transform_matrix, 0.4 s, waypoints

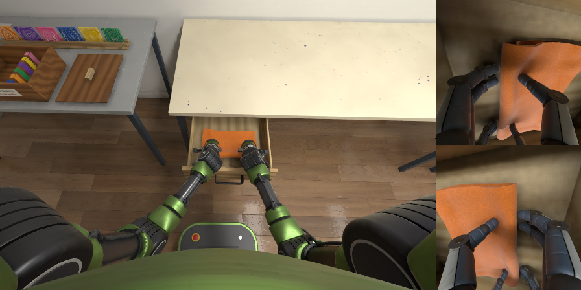R 505 -135 682, 22 0 -98, -98 2 -22, 33, tips 0 -26 145, 12 24 146, -12 25 146. L 508 25 682, 22 -1 -98, 98 -2 22, 33, tips 0 25 144, 12 -25 146, -12 -24 146. Base. Head 0 63. Camera 96 0 1602, 45 0 -89, 0 -100 0
right matrix: -0.023 -0.976 0.218 0.505 -1.000 0.023 -0.003 -0.135 -0.002 -0.218 -0.976 0.682; gripper: 0.033; thumb: 0.000 -0.026 0.145; index: 0.012 0.024 0.146; middle: -0.012 0.025 0.146
left matrix: 0.027 0.975 0.219 0.508 1.000 -0.025 -0.010 0.025 -0.005 0.219 -0.976 0.682; gripper: 0.033; thumb: 0.000 0.025 0.144; index: 0.012 -0.025 0.146; middle: -0.012 -0.024 0.146
base: 0.000 0.000 0.000
head: 0.001 1.100

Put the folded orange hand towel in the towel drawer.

right matrix: -0.023 -0.980 0.195 0.503 -1.000 0.022 -0.005 -0.135 0.001 -0.195 -0.981 0.682; gripper: 0.012; thumb: 0.000 -0.014 0.143; index: 0.012 0.015 0.145; middle: -0.012 0.016 0.144
left matrix: 0.027 0.980 0.197 0.506 1.000 -0.025 -0.009 0.025 -0.004 0.197 -0.980 0.683; gripper: 0.035; thumb: 0.000 0.027 0.146; middle: -0.012 -0.025 0.146
